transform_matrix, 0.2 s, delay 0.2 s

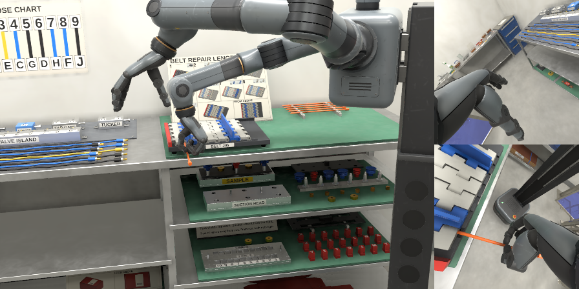R 595 43 42, 43 10 -90, -88 -17 -44, 0, tips 17 37 108, 24 52 109, 6 44 68, -13 41 60. L 542 403 303, 0 0 -100, -92 -39 0, 96, tips 17 13 122, 29 -106 123, 6 -107 125, -18 -107 121. Base. Camera -86 1515 598, 35 -89 -31, -93 -35 -3
right matrix: 0.201 -0.881 0.429 0.595 -0.979 -0.174 0.102 0.043 -0.015 -0.441 -0.897 0.042; gripper: 0.000; thumb: 0.017 0.037 0.108; index: 0.024 0.052 0.109; middle: 0.006 0.044 0.068; ring: -0.013 0.041 0.060
left matrix: 0.388 -0.922 0.002 0.542 -0.922 -0.388 -0.001 0.403 0.001 -0.001 -1.000 0.303; gripper: 0.096; thumb: 0.017 0.013 0.122; index: 0.029 -0.106 0.123; middle: 0.006 -0.107 0.125; ring: -0.018 -0.107 0.121
base: 0.000 0.000 0.000

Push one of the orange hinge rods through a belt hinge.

right matrix: 0.201 -0.881 0.429 0.623 -0.980 -0.174 0.101 -0.005 -0.014 -0.441 -0.897 0.042; thumb: 0.018 0.039 0.107; index: 0.024 0.048 0.107; middle: 0.006 0.044 0.067; ring: -0.013 0.041 0.061
left matrix: 0.388 -0.922 0.002 0.542 -0.922 -0.388 -0.001 0.404 0.001 -0.001 -1.000 0.303
